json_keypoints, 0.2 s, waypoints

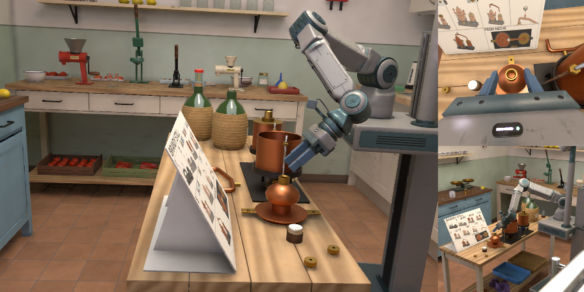R 404 493 915, 70 8 -71, 12 -99 0, 54. Base. Camera 543 1585 1231, 5 -97 -25, -100 -7 5
{"arm": {"points": [319.9, 483.6, 999.8, 399.5, 530.3, 914.6, 408.3, 456.6, 914.7]}, "base": [0.0, 0.0, 0.000]}

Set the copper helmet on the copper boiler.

{"arm": {"points": [323.6, 484.4, 988.7, 403.1, 531.1, 903.4, 411.9, 457.5, 903.5]}}
